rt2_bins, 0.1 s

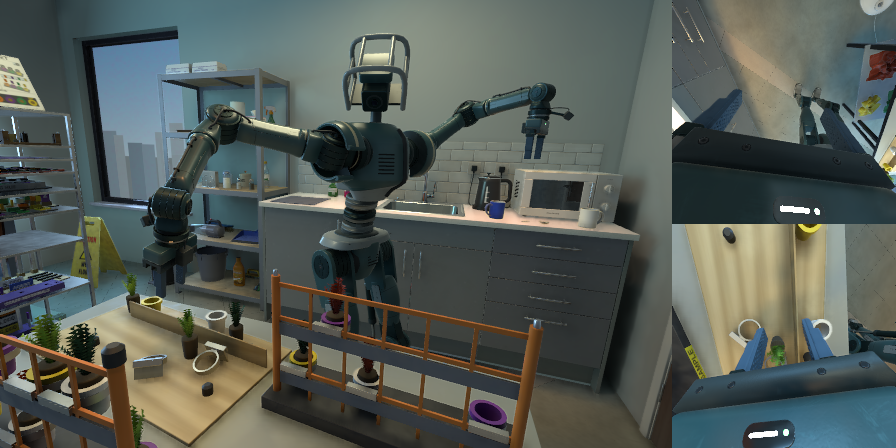R -8 -682 169, -30 2 -95, -44 88 16, 50. L 419 405 485, 0 0 -100, 0 -100 0, 110. Base. Camera 759 -928 482, -68 70 -22, 71 70 3

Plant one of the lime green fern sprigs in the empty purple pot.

0 107 120 126 126 134 115 140 128 128 128 128 128 128 0 128 128 128
